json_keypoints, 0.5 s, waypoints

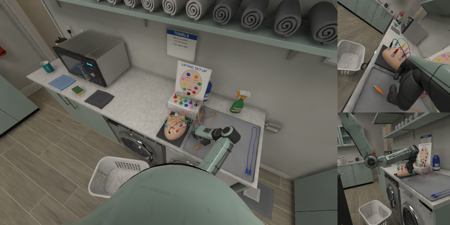R 525 -144 82, 5 0 -100, 58 81 3, 7, tips 22 38 129, 24 76 131, 8 52 89, -13 48 79. Base. Camera 104 8 912, 60 7 -80, 11 -99 0
{"arm": {"points": [518.7, -144.5, 201.5, 517.1, -155.1, 81.2, 533.0, -132.9, 82.2], "thumb": [22.3, 37.6, 128.8], "index": [23.5, 75.6, 130.6], "middle": [7.9, 52.5, 88.6], "ring": [-13.4, 48.3, 79.0]}, "base": [0.0, 0.0, 0.000]}

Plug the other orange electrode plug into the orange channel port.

{"arm": {"points": [523.8, -148.6, 175.4, 521.7, -159.1, 55.1, 537.8, -136.6, 56.0], "thumb": [22.0, 37.7, 128.9], "index": [23.4, 76.2, 131.0], "middle": [7.4, 52.4, 88.9], "ring": [-13.4, 48.3, 79.1]}}
